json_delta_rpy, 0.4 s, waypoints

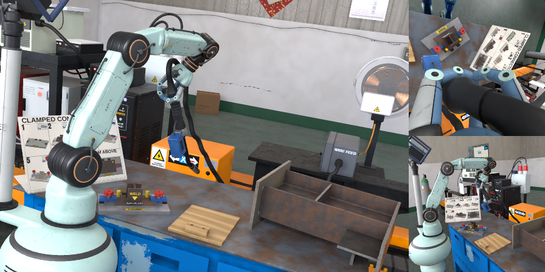R 433 -51 1319, -19 52 -84, 45 80 39, 2, tips 0 -15 131, 5 -5 133, -5 -4 133. Base. Camera -1006 -732 1624, 91 31 -26, 36 -93 13

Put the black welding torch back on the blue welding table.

{"arm": {"position": {"x": 27.7, "y": 24.3, "z": -7.2}, "rotation": {"roll": -7.2, "pitch": -1.9, "yaw": -12.1}, "grip": 0.10, "thumb": {"thumb_x": 0.0, "thumb_y": 11.4, "thumb_z": -8.4}, "index": {"index_x": -22.9, "index_y": -6.3, "index_z": -20.8}, "middle": {"middle_x": 22.9, "middle_y": -7.2, "middle_z": -20.8}}, "base": {"forward": 0.0, "left": -0.1, "turn_left": 0.0}}
